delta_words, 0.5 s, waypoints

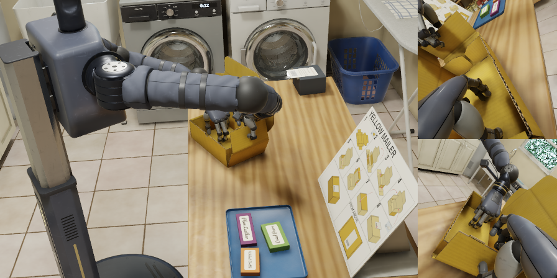R 54 970 1519, -8 98 17, -45 -19 87, 33, tips 15 13 109, 16 80 110, 6 43 74, -10 40 66, -22 39 60. L -46 1067 1655, 1 100 -1, -57 1 82, 61, tips 16 -6 124, 24 -82 125, 6 -82 125, -10 -40 65, -21 -39 59. Base. Camera 1084, -4 55 84, 100 7 0

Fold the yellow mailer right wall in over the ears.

R right 46 down 31 near 70 tipaway 0 close 1t500500501m500500500r500500500l500500500 L left 3 down 15 away 1 tipnear 1 close 3t499496500i499500500m500498501r500500499l500500500 B500500500
